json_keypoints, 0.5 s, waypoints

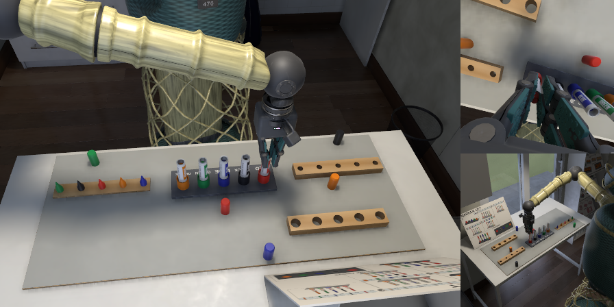R 677 9 133, 0 0 -100, -20 -98 0, 11. Camera 1170 -268 781, -61 22 -76, 32 95 2
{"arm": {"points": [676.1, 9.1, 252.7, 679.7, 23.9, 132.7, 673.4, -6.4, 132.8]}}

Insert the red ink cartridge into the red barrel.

{"arm": {"points": [676.3, 9.2, 252.5, 682.0, 35.7, 132.4, 671.3, -18.5, 132.7]}}
